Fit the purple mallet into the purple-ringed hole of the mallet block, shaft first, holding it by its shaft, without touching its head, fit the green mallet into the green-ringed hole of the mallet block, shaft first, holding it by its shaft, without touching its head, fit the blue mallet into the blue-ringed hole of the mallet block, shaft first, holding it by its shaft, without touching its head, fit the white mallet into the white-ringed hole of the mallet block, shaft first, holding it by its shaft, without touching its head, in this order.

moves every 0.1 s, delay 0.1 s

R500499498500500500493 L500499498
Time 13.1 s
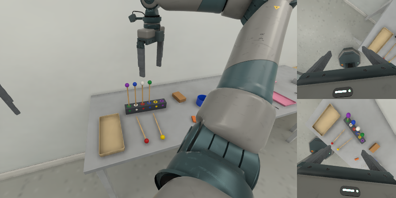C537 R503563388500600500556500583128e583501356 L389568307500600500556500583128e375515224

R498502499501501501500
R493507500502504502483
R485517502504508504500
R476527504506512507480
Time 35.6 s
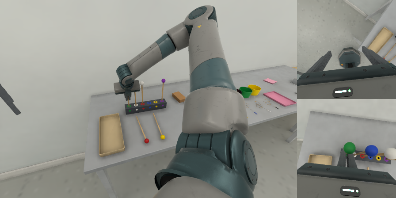C537 R468621410488586549597499525006e548516378 L389569307500600500556500583128e376515224

hold
hold
R501498496
R503499492
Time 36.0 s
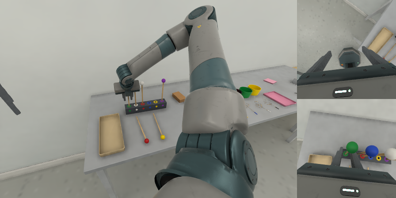C537 R468621410488586549597499525030e547516378 L389569307500600500556500583128e376515224

R505500485500500501500
R507500478
R509500474
R513499474
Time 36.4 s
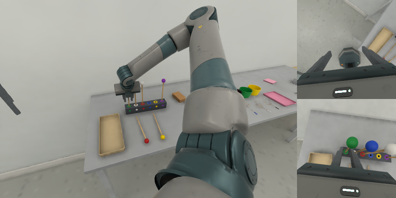C537 R469621405487586549597500525030e549516378 L389569307500600500556500583128e376515224

R519498480
R529498490
R532498499
R527498506
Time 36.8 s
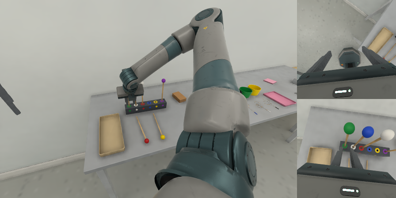C537 R474621400487586549597500525030e555518377 L389569307500600500556500583128e376515224

R518498507
R509499506
hold
R502499500
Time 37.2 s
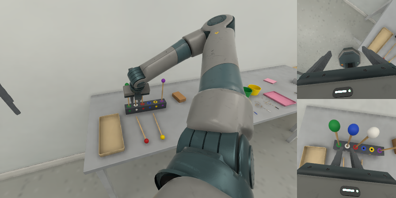C537 R481621403487586548597500525030e564522376 L389568307500600500556500583128e375515224

hold
hold
hold
hold
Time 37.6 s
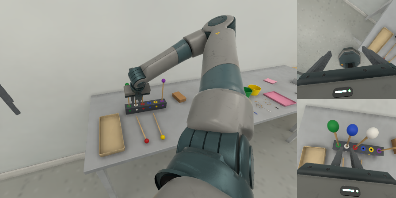C537 R481621403487586549597500525030e565522376 L389569307500600500556500583128e376515224

R499498505
R497498512
R495498519
R494498522500500500494
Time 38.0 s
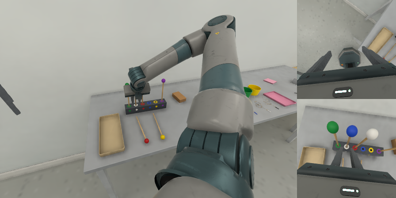C537 R481621405487586549597500525030e564522376 L389569307500600500556500583128e376515224

R495499521
R496498518
R497498512
hold
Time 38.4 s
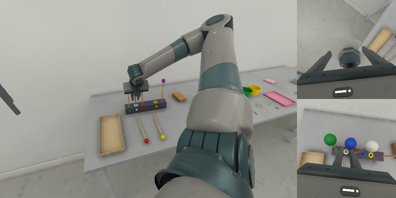C537 R479621411487587548597500525024e562521376 L389569307500600500556500583128e376515224

hold
R500499499501500500476
hold
hold
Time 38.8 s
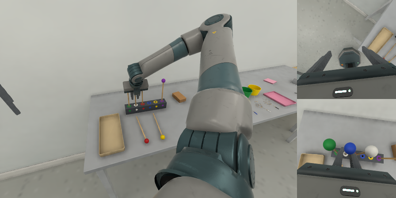C537 R478621413487586549597500525006e562521377 L389569307500600500556500583128e376515224

hold
R501497499
R501490499
R501480499
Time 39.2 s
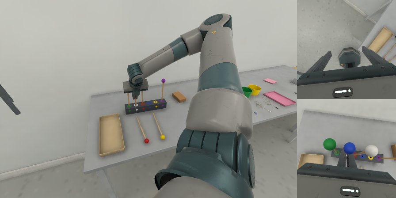C537 R479620413487586549597500525006e562521376 L389569307500600500556500583128e376515224

R500469498
R500461497500500500500
R501461494
R503465488
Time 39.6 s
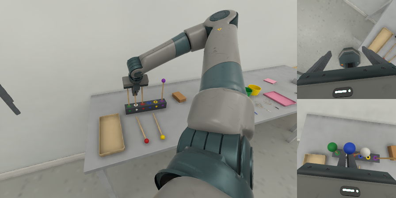C537 R478612412487586549597500526006e564518375 L389569307500600500556500583128e376515224

R507475480
R512485474
R523493475
R532496481e533512490
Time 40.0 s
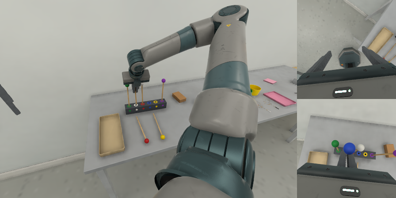C537 R482605406487586549597500526006e570516371 L389569307500600500556500583128e376515224

R541498492e537500482
R547499502e535482473
R547499511e529476471
R541498519
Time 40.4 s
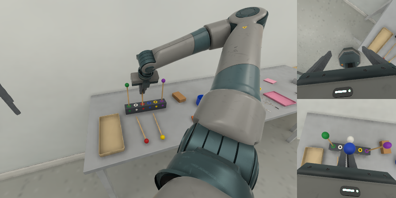C537 R494605406486586549597500526006e582514364 L389568307500600500556500583128e375515224

R529499525
R515501532
R504504530
R499507523
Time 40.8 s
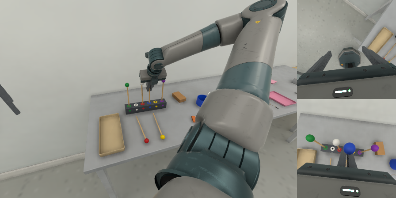C537 R501605415487587548597500525006e585512362 L389568307500600500556500583128e375515224

R498509514
R499510506
R500509502
hold
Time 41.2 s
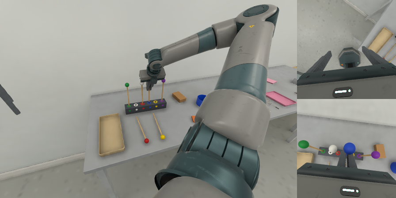C537 R500608418487586549597500525006e584515364 L389568307500600500556500583128e375515224

hold
hold
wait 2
R500500498
R500502498
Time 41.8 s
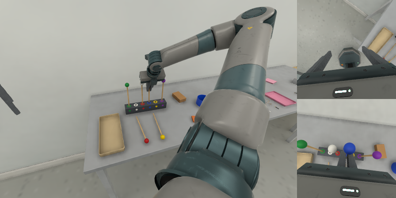C537 R500609418487586549597500525006e584516364 L389568307500600500556500583128e375515224

R500504498
R500505498
R501506498
R501506498
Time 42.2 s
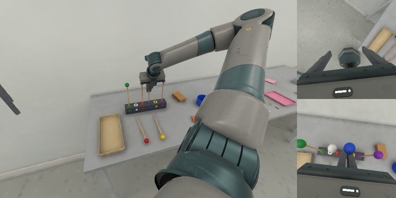C537 R500611418487586549597500525006e584517365 L389568307500600500556500583128e375515224

R501506498
R501506499
R501506499
R500506499
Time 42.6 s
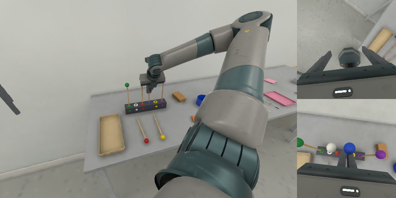C537 R500613418487586549597500525006e584519366 L389568307500600500556500583128e375515224

R500506499
R500506499
R501506499
R501506499
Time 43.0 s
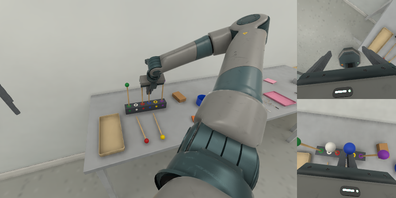C537 R500616418487586549597500525006e584521367 L389568307500600500556500583128e375515224

R501506499
R500506499499500500500
R500507499
R500507498
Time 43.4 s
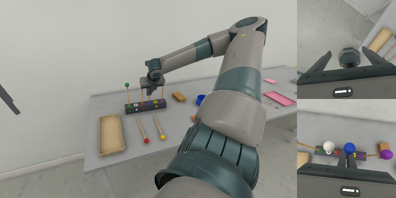C537 R500618418487587548597500525006e584522367 L389568307500600500556500583128e375515224

R501507498
R501506498
R501505498
hold
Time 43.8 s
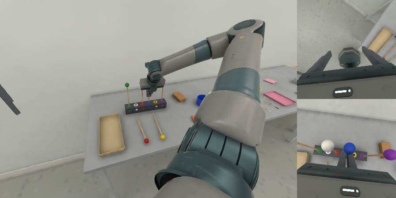C537 R500620418487587548597500525006e584524368 L389568307500600500556500583128e375515224

hold
hold
R500500499500500500524
hold
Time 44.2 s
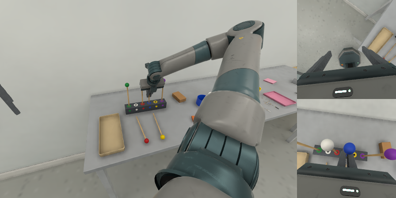C537 R500621418487587548597500525023e584525368 L389568307500600500556500583128e375515224

hold
hold
R501498497
R502498493
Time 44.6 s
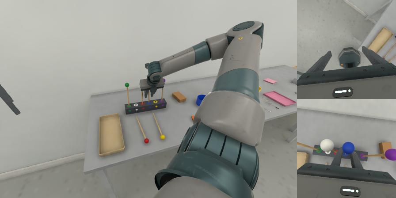C537 R500621418487587548597500525030e584525368 L389568307500600500556500583128e375515224

R504498488
R506498480
R506499474
R502498471
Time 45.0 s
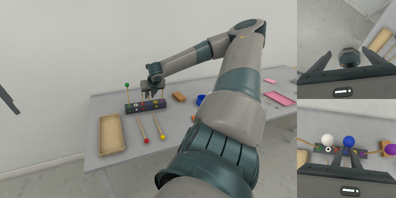C537 R501621414487587548597500525030e585523367 L389568307500600500556500583128e375515224

R496499471e498502502
R483498476501500500500e493517511
R472498481
R471499490
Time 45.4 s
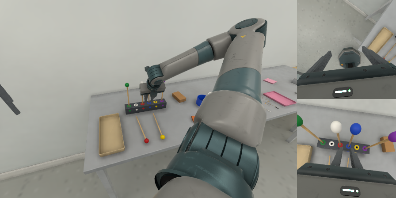C537 R499621407487587548597500526030e584523367 L389568307500600500556500583128e375515224

R478499497
R487499501
hold
hold
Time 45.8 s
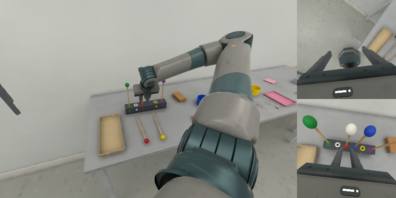C537 R492621406488586549597500525030e581534372 L389569307500600500556500583128e376515224

R500498499
hold
hold
R499498505
R498498511
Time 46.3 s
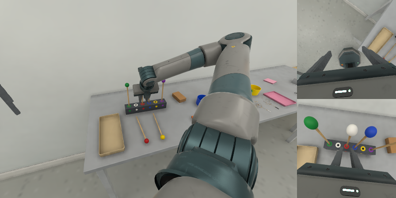C537 R492621406487586549597500525030e581534373 L389568307500600500556500583128e375515224

R496498518
R495499521500500500494
R495498521
R496498517
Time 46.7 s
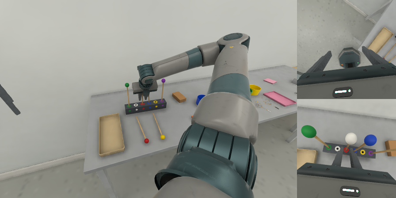C537 R490621412487587549597500525024e579535374 L389569307500600500556500583128e375515224

R498498511
hold
hold
R500498500500500500476
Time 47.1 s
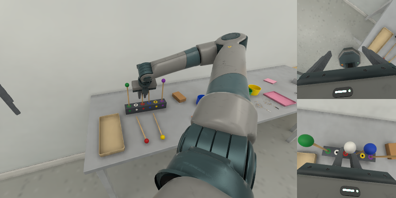C537 R489621415487586549597500525024e578535374 L389569307500600500556500583128e375515224

hold
hold
hold
R501497499
R501490499
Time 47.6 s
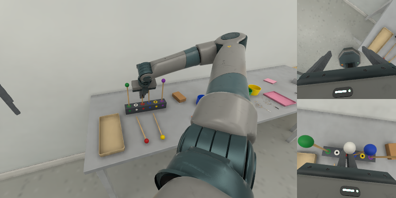C537 R489621416488587548597500525006e578534374 L389568307500600500556500583128e375515224

R501480498
R501468498
R500461498
R495461497
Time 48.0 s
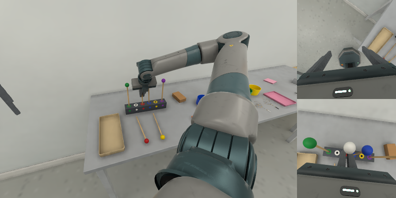C537 R489615415487587549597500525006e579531373 L389568307500600500556500583128e375515224

R489467495
R478477493
R470488491
R471498491
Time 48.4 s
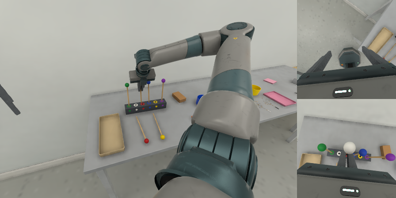C537 R485606415488587549597500525006e573522373 L389568307500600500556500583128e375515224

R478506492
R488510494500499501500
R495511497
R499508498
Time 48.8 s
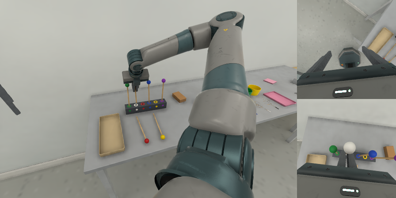C537 R479607413488587549597499525006e567519374 L389569307500600500556500583128e376515224

hold
hold
hold
hold
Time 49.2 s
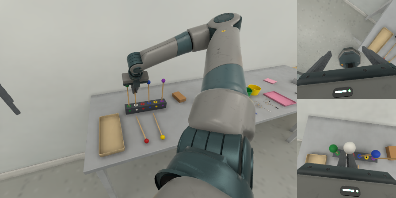C537 R479609413487587548597500526006e567520374 L389568307500600500556500583128e376515224

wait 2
R501500499
R500502499
R500504498
R500506498
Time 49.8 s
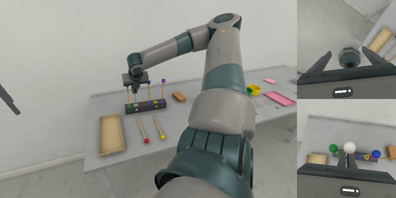C537 R479610413487587548597500526006e566520375 L389568307500600500556500583128e376515224

R501506498
R501506499
R501506499
R501506499
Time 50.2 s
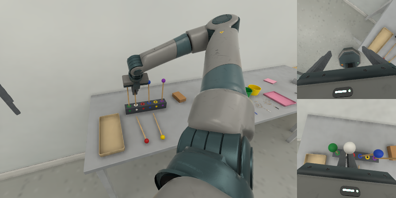C537 R479612413487587548597500526006e566521375 L389568307500600500556500583128e376515224

R500506499
R500506498
R500506498
R501507499
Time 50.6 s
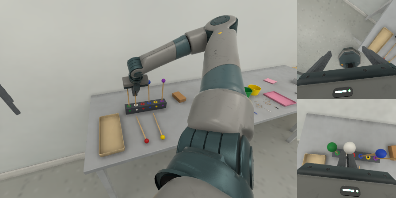C537 R479615413487587548597500526006e565522376 L389569307500600500556500583128e376515224

R501507499
R501507499
R500506498
R500506498
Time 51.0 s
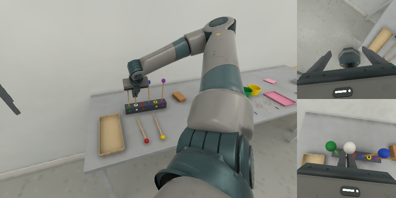C537 R479617413487587548597500526006e565523376 L389568307500600500556500583128e376515224

R500506498
R501506499
R501506499
R501506499
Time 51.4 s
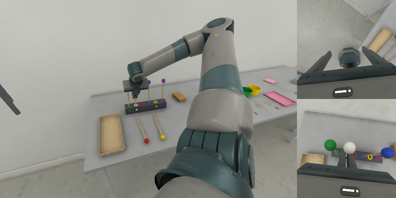C537 R479620413487586549597500526006e564524377 L389569307500600500556500583128e376515224

hold
hold
hold
hold
R500500499500500500524
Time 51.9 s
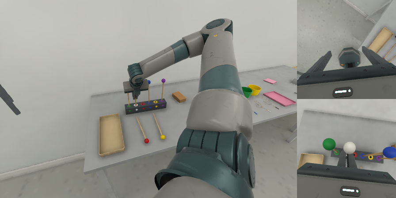C537 R479621413487586549597500526006e564524377 L389568307500600500556500583128e376515224

hold
R500499499
hold
R502497494
